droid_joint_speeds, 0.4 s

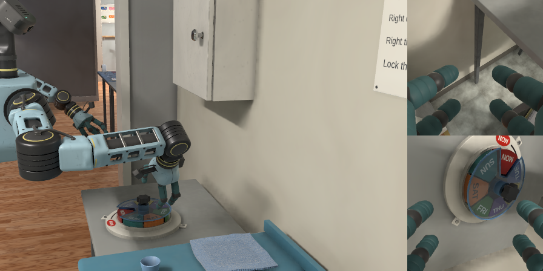R joints 112 107 -111 103 -61 88 84, 348 -422 1020, 9 57 -82, -9 82 56, 74, tips 19 -45 131, 19 45 131, -19 45 131, -19 -45 131. L joints 24 105 -49 128 130 -20 36, 430 269 994, 51 -57 -64, -74 -67 0, 29, tips 19 23 131, 19 -23 131, -19 -22 131, -19 22 131. Torso joints 733. Base. Camera -174 -1473 1490, 52 82 -26, 85 -53 3

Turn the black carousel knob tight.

[-0.03, 0.00, 0.02, -0.13, 0.08, 0.05, -0.12, 0.34, 0.000, 0.000, 0.000, 0.000, 0.000, 0.000, 0.000, 0.000, 0.000, 0.000, 0.000, 0.000, 0.00, 0.00, 0.00, 0.00, 0.00, 0.00, 0.00, 0.74, 0.000, 0.000, 0.000, 0.000, 0.000, 0.000, 0.000, 0.000, 0.000, 0.000, 0.000, 0.000, 0.000, 0.000, 0.000, 0.000]
